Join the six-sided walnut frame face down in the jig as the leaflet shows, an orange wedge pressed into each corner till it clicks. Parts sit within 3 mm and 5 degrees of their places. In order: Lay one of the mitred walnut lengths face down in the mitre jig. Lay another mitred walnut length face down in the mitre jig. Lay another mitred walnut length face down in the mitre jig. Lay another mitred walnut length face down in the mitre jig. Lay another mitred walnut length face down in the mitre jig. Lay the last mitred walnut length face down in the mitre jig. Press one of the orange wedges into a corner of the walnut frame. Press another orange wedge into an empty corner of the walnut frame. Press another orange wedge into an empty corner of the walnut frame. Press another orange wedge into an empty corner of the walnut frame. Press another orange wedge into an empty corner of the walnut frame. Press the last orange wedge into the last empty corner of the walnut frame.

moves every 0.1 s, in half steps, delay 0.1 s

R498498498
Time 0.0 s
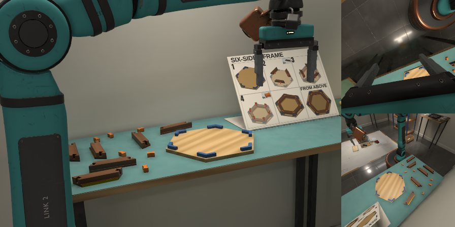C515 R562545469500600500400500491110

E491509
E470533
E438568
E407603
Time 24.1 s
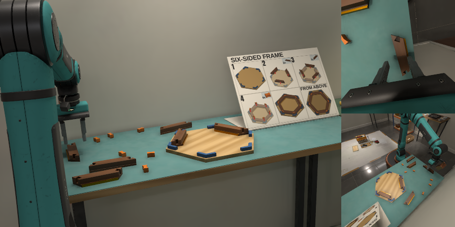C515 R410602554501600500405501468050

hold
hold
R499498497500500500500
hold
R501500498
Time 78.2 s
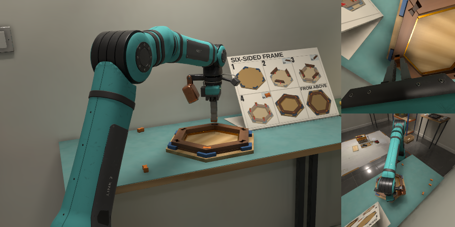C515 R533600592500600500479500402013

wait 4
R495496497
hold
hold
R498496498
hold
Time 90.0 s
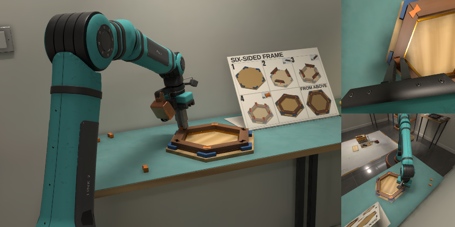C515 R503603582514599507575494434013

hold
hold
R499496498500500500514
R499496498500500500507
hold
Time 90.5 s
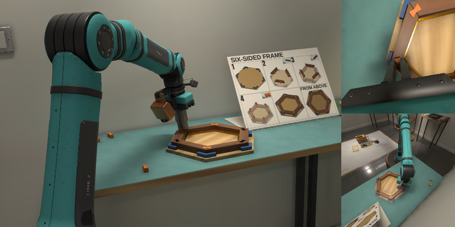C515 R503604582514599507575494434019

hold
R499496498498500504500
R499494498495500510500
R499492498492500518500
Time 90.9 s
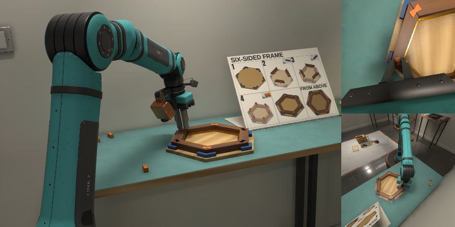C515 R503603582513599506575494434020

R499490498488502523500
R499490498490502522480
R499496498
R499502498497500508500
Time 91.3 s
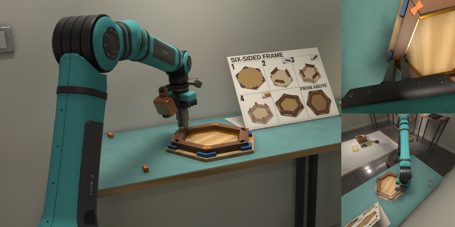C515 R503603582502600501575499434003

R497506497
R497512497
R499514498
R499512498
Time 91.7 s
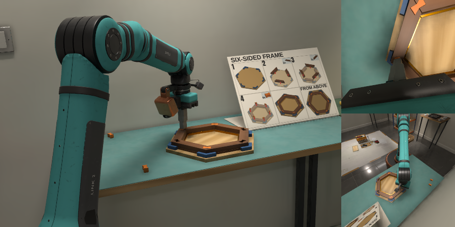C515 R503604582500600500575500434000

hold
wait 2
R499484498
R496464498500500500540
R479452503501502502540
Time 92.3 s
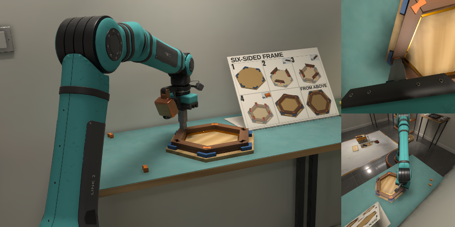C515 R503604582500600500575500434000

R454448505503506503540
R423464512503508503500
R396478518504512504500
R374490523507514505500
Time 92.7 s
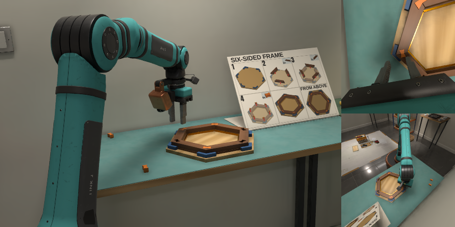C515 R497598583499600501573502432041

R362494525508516506500
R357496525507516507500
R355496525507516507500
R354496527507516507500
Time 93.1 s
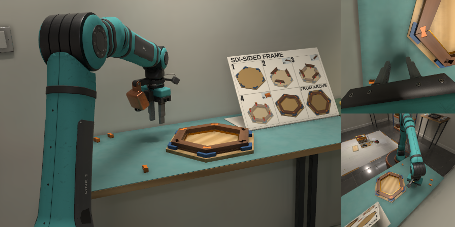C515 R477597587496600504568506427041

R354498527507516507500
R353500526508516507500
R355506528509516508500
R363520524508514506500
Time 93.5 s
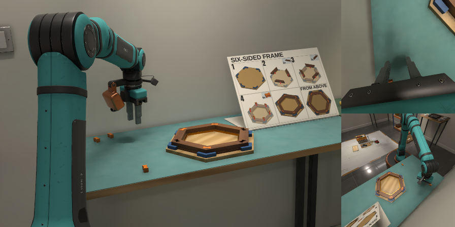C515 R456597591494599508561510421041

R377532522508512506500
R401536517505510506500
R426532514504508505500
R456520508
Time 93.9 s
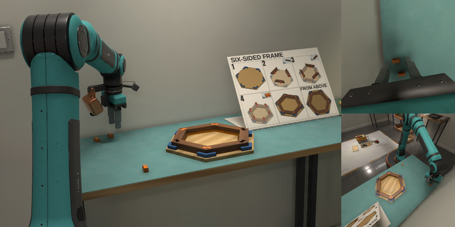C515 R438602595492599512555514418041

R476510503
hold
hold
hold
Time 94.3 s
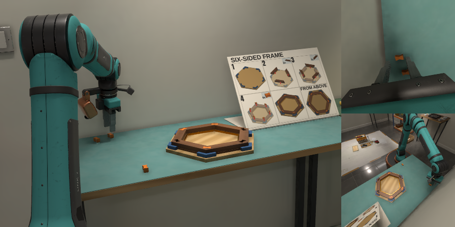C515 R434604596491599513554515417041

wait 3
R501498498
hold
hold
R501512498
R501526498
R501534498
R501532498
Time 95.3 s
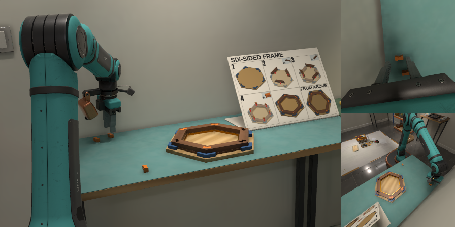C515 R434606596491599513554515417041

R501522498
hold
hold
R499500497501500498493
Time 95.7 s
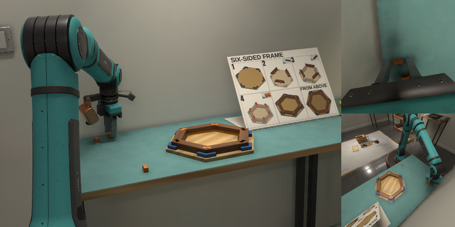C515 R434610596491599513554515417041

hold
hold
hold
R500498500
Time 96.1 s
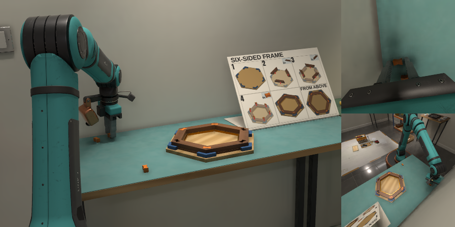C515 R434610596492599513554515417034

R500498500500500500465
hold
hold
hold
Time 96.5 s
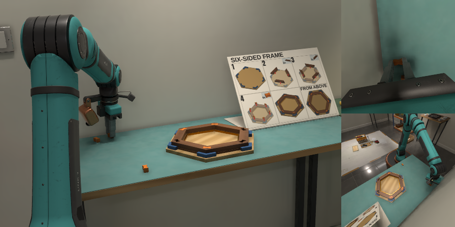C515 R434610596492599513554515417023

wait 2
R499476497
R502454497
R522428493502502501500
R546420487
R581432481500506500500
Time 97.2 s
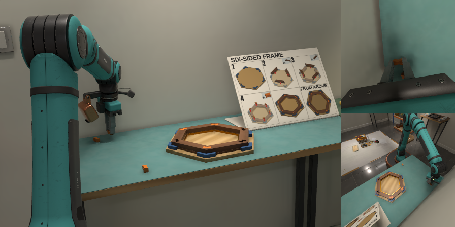C515 R435606596492599513554515417023

R611454476500506500500
R633478471500508500500
R645490468500510500500
R652494466500510500500
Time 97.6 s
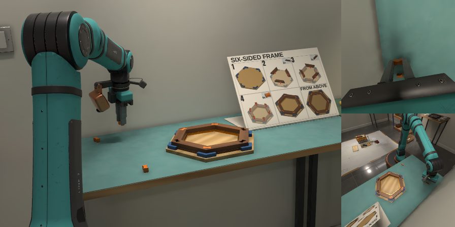C515 R448598593492599514552516416023

R655496466498510499500
R656498465499510497500
R655498465499510497500
R656498464501510498500
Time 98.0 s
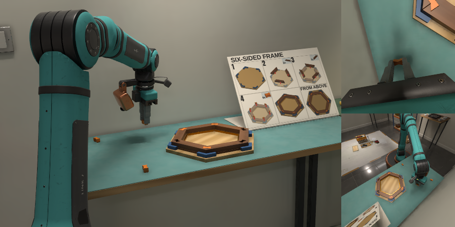C515 R471597588492599514547516413023

R655496464501510498500
R655498465500510500500
R656496466501510498500
R656498466499510497500
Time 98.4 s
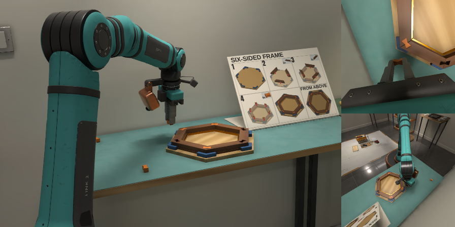C515 R495597583493599514543516411023

R657498467499510497500
R655498467498510499500
R654496467500510500500
R655496466501510498500
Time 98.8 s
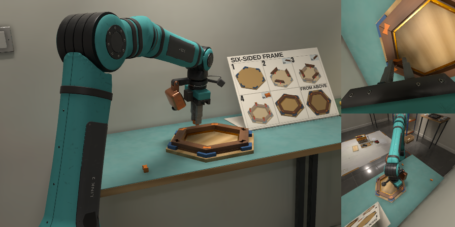C515 R518597579493599514538516409023

R652498465501510498500
R643500468501510498500
R628504471
R602508477499506497500
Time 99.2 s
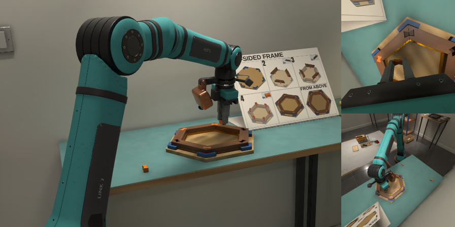C515 R541597574494599515534516407023

R576512482
R546510488
R523504493500502500500
R508500496
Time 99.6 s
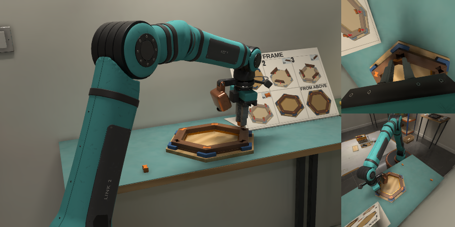C515 R555599571495599515531516406023

hold
hold
hold
hold
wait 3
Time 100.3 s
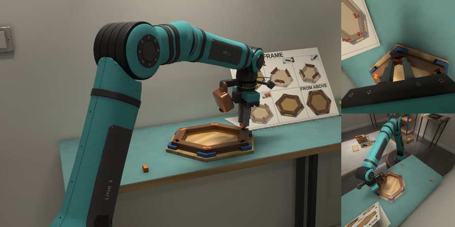C515 R556600571495599515531516406023

R497498497
R497502497
R497506497
R498510499
R498512499
R498510499
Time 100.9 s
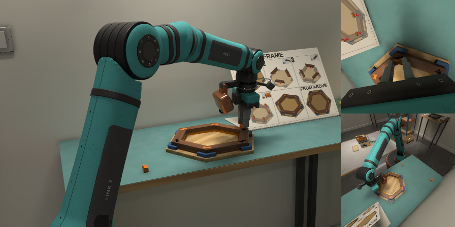C515 R556601571495599515531516406023

R499508497
R499508497
hold
hold
